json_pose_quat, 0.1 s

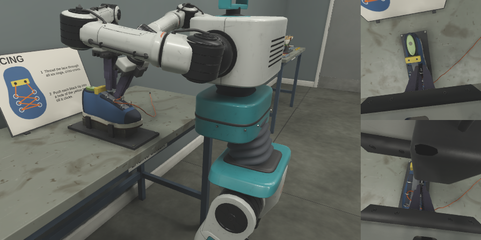R 474 62 1005, 54 -1 -84, -3 -100 0, 6. L 511 61 1032, 8 0 -100, -2 -100 0, 13. Base. Camera -227 812 1301, 46 -81 -37, -86 -50 1
{"right": {"position": [0.474, 0.062, 1.005], "rotation": [0.002, 0.960, -0.013, 0.280], "gripper": 0.006}, "left": {"position": [0.511, 0.061, 1.032], "rotation": [0.001, -0.999, 0.012, -0.040], "gripper": 0.013}, "base": [0.000, 0.000, 0.000]}

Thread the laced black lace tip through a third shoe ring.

{"right": {"position": [0.475, 0.062, 1.005], "rotation": [0.002, 0.959, -0.014, 0.281], "gripper": 0.000}, "left": {"position": [0.510, 0.061, 1.023], "rotation": [0.000, -0.999, 0.011, -0.040]}}
